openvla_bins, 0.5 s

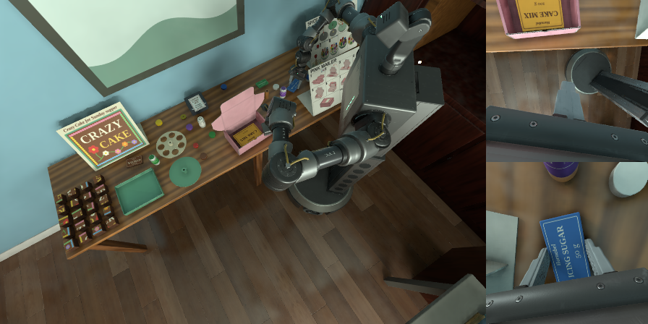R 356 -535 1533, -6 54 84, -80 -53 28, 57. L 150 -140 1052, 12 16 98, 95 -30 -7, 0. Base. Camera 1219, -6 -41 -91

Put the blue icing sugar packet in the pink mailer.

122 103 68 128 128 128 104 128 128 128 128 128 128 0 128 128 128
